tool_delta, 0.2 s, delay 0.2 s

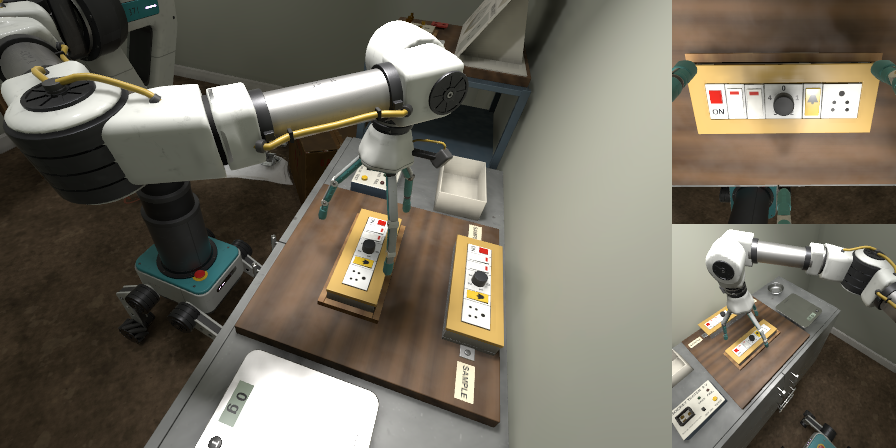R 94 437 456, 0 100 0, -76 0 -65, 175, tips 0 -95 200, 82 47 200, -82 48 200. Camera 560, 4 69 73, 100 -6 0

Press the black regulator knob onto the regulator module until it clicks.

R489506433500500500500t500499500i501501499m499501499
